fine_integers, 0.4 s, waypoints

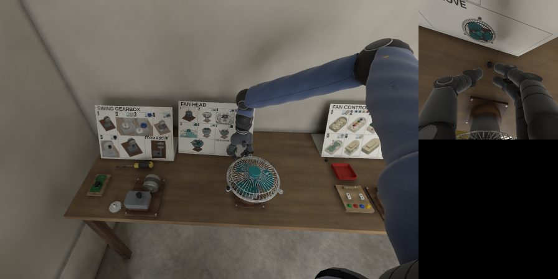R 782 -343 64, -1 -2 -100, -9 -100 2, 21, tips 0 -22 176, 15 21 178, -15 21 178. Base. Camera 137 -26 890, 69 -16 -71, -23 -97 0
78180,-34257,6402,31216,-1352,-146,2050,0,-2207,17636,1517,2113,17782,-1517,2074,17767,0,0,0

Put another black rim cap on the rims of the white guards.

78754,-34395,3361,31213,-1352,-32,1632,0,-1807,17635,1517,1714,17783,-1517,1774,17767,2,3,-1
